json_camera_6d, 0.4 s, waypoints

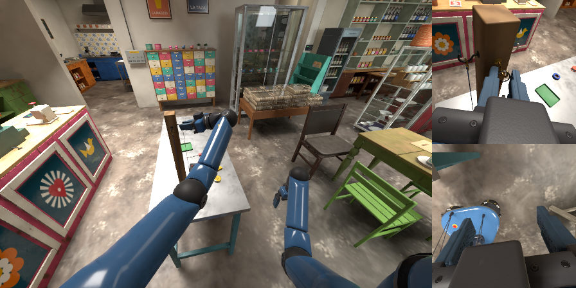R 360 313 783, 0 80 60, 100 -6 8, 94. L -149 -85 694, -89 6 46, 35 -57 75, 19. Base. Camera 844, 0 -80 -60
{"right": {"position": [0.360, 0.313, 0.783], "rotation": [-0.098, -0.600, 0.794, 0.995, -0.059, 0.078], "gripper": 0.094}, "left": {"position": [-0.149, -0.085, 0.694], "rotation": [-0.307, -0.821, -0.481, 0.346, -0.567, 0.747], "gripper": 0.019}, "base": [0.000, 0.000, 0.000]}

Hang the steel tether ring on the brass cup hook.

{"right": {"position": [0.360, 0.313, 0.783], "rotation": [-0.098, -0.601, 0.794, 0.995, -0.059, 0.078], "gripper": 0.094}, "left": {"position": [-0.149, -0.083, 0.696], "rotation": [-0.256, -0.824, -0.506, 0.346, -0.567, 0.748], "gripper": 0.013}, "base": [0.000, 0.000, 0.000]}
